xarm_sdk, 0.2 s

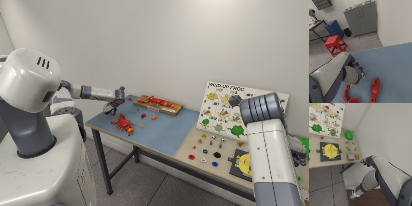R 633 -129 289, 0 0 -100, 100 0 0, 96, tips 15 -12 123, 21 106 124, 4 106 125, -13 107 122, -28 104 102. L 234 730 32, 16 30 -94, 88 -48 0, 0, tips 16 -37 124, 16 -60 125, 7 -44 69, -10 -41 61, -21 -40 55. Base. Camera 228 -386 685, 24 85 -48, 96 -29 -3
right.set_servo_cartesian([633.0, -128.8, 288.7, -180.0, 0.0, 90.0])
right.set_gripper_position(850)
right.move_thumb(14.9, -12.0, 123.1)
right.move_index(21.1, 105.6, 124.2)
right.move_middle(3.9, 106.3, 125.3)
right.move_ring(-12.5, 106.7, 121.6)
right.move_little(-28.1, 104.4, 102.2)
left.set_servo_cartesian([233.8, 729.8, 31.6, -179.9, -20.0, 61.1])
left.set_gripper_position(2)
left.move_thumb(15.7, -36.6, 124.3)
left.move_index(15.8, -59.7, 124.8)
left.move_middle(6.6, -43.9, 68.8)
left.move_ring(-9.7, -41.0, 60.7)
left.move_little(-21.2, -40.1, 55.0)
base.move(0.0, 0.0, 0.0)

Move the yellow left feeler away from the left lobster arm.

right.set_servo_cartesian([633.0, -128.6, 288.7, -180.0, 0.0, 90.0])
left.set_servo_cartesian([232.1, 730.5, 31.9, -179.9, -20.0, 58.9])
left.set_gripper_position(0)
left.move_thumb(15.6, -40.1, 123.3)
left.move_index(16.2, -57.3, 124.2)
left.move_middle(6.5, -43.8, 68.9)
left.move_ring(-9.8, -41.2, 60.8)
left.move_little(-20.9, -40.1, 55.0)
base.move(-0.1, -0.1, 0.0)
